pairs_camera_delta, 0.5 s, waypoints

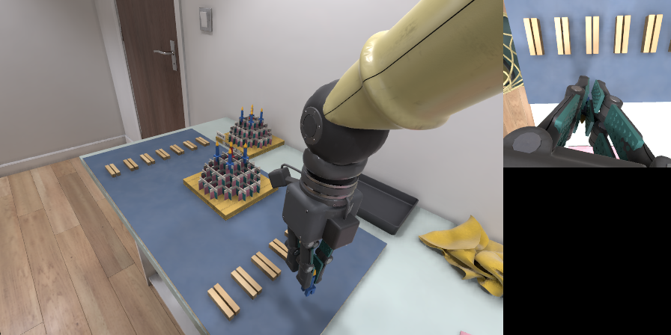R 80 149 376, -6 85 52, 90 -18 40, 7. Camera 1229, 6 -85 -53

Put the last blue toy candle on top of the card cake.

position x=-50 y=-171 z=+62 rotation rx=+0.4 ry=-5.8 rz=-3.8 grip=-7
